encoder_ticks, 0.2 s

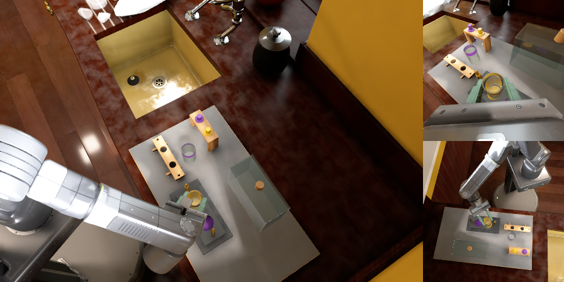R joints 70 41 83 56 65 65, 353 -428 113, 73 20 -65, 26 -97 0, 44. Torso joints 510. Camera 170 -614 1031, 35 25 -90, 57 -82 0
2847,2516,2989,2685,2792,2793,44,510

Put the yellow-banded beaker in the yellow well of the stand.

2845,2515,2993,2684,2796,2788,34,510
